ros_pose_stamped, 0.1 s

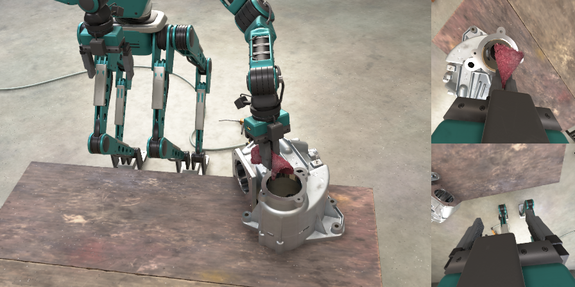R 404 72 378, 0 0 -100, 0 -100 0, 94. L 555 500 247, 18 11 -98, 60 -80 2, 11. Camera 1412 556 1055, -74 -16 -66, -16 98 -6
right_pose: {position: {x: 0.4037, y: 0.0724, z: 0.3779}, orientation: {x: -1.000, y: 0.000, z: 0.000, w: 0.000}}
right_gripper: {position: 0.0940}
left_pose: {position: {x: 0.5549, y: 0.5005, z: 0.2470}, orientation: {x: -0.942, y: -0.318, z: -0.105, w: 0.024}}
left_gripper: {position: 0.0107}

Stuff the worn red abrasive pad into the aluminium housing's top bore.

left_pose: {position: {x: 0.5651, y: 0.5244, z: 0.2459}, orientation: {x: -0.955, y: -0.272, z: -0.113, w: 0.028}}
left_gripper: {position: 0.0075}
